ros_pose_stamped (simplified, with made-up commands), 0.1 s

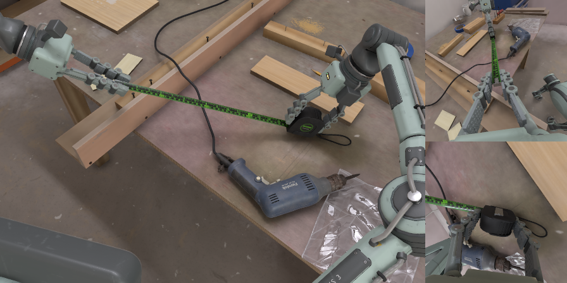R 583 -478 57, 3 39 -92, -8 -92 -39, 71. L 618 -73 177, -7 -82 -57, -100 8 0, 18. Camera 69 -222 715, 58 -5 -81, -8 -100 0
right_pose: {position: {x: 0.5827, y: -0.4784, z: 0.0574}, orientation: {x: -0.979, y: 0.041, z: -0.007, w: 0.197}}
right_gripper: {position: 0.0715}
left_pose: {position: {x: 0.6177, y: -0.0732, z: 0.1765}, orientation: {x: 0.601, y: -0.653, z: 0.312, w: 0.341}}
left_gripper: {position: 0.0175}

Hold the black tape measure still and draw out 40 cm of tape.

right_pose: {position: {x: 0.5825, y: -0.4776, z: 0.0554}, orientation: {x: -0.986, y: 0.041, z: -0.007, w: 0.159}}
right_gripper: {position: 0.0620}
left_pose: {position: {x: 0.6177, y: -0.0713, z: 0.1779}, orientation: {x: 0.601, y: -0.652, z: 0.313, w: 0.340}}
left_gripper: {position: 0.0000}
